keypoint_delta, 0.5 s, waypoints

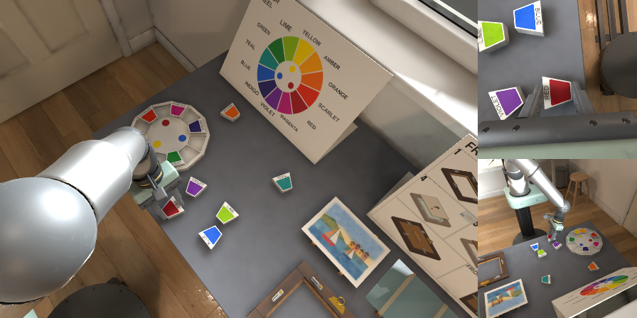R -146 747 204, 26 91 -32, -77 -1 -64, 43. Camera 771, 3 91 42, 100 -3 0

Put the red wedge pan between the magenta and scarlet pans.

R486461517503499518534501515
